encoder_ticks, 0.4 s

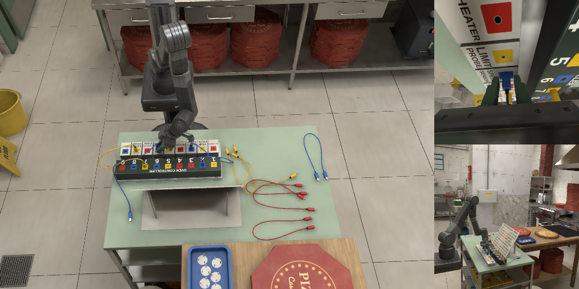R joints -21 46 114 -48 45 153, 447 -20 67, 0 -56 -83, 100 0 0, 25. Torso joints 537. Base. Camera 1491 225 1536, -58 1 -81, 3 100 -1
1805,2572,3344,1507,2555,3790,25,537,0,0,2048

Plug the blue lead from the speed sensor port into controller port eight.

1779,2500,3367,1507,2554,3790,38,537,0,0,2048
